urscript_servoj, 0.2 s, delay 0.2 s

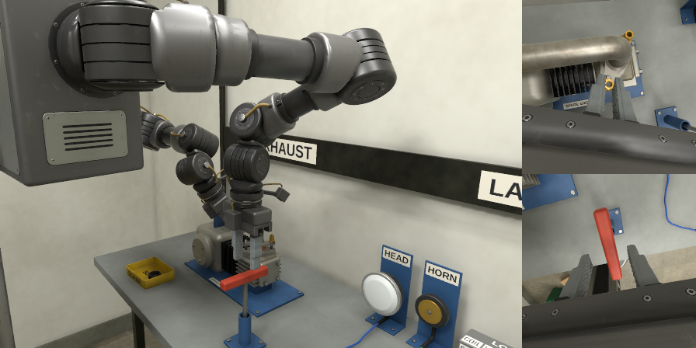R joints 91 25 -125 133 -63 -22 19, 341 -203 209, 0 0 -100, -12 -99 0, 49. L joints 62 8 -91 103 -68 -58 -40, 483 -31 192, 50 -26 -82, -46 -89 0, 11. Torso joints 927. Camera -176 -733 561, 71 67 -22, 69 -72 1
servoj([1.5842, 0.4347, -2.1798, 2.3179, -1.0932, -0.3874, 0.3331]) # right
rq_move(141) # right
servoj([1.0850, 0.1481, -1.5836, 1.7971, -1.1790, -1.0129, -0.6909]) # left
rq_move(229) # left
set_torso([0.927])

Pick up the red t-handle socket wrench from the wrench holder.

servoj([1.4135, 0.4448, -2.1963, 2.1711, -1.0423, -0.4965, 0.1854]) # right
servoj([1.0728, 0.1522, -1.6167, 1.7306, -1.0313, -0.9981, -0.8271]) # left
rq_move(254) # left
